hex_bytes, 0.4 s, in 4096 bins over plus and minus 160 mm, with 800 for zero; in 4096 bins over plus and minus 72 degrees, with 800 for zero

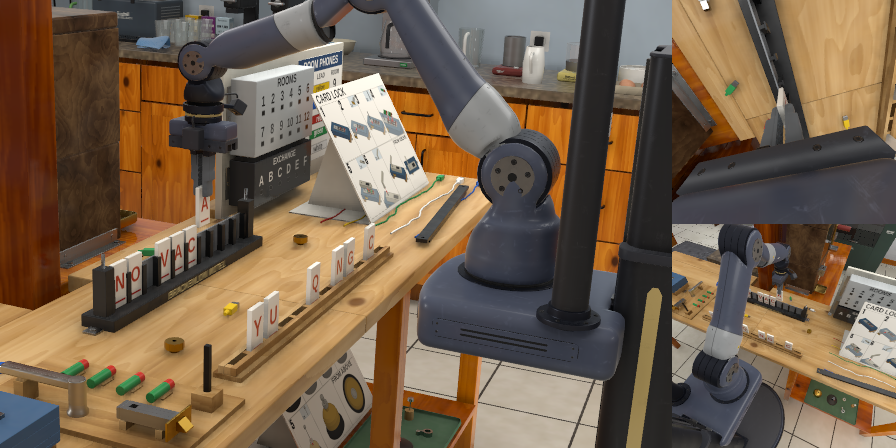R -213 438 1700, 0 100 -1, 93 -1 -38, 7. Base. Camera 1389, 1 28 96, 100 -5 0

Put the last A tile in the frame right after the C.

7F77F3853800800800FFF800800800
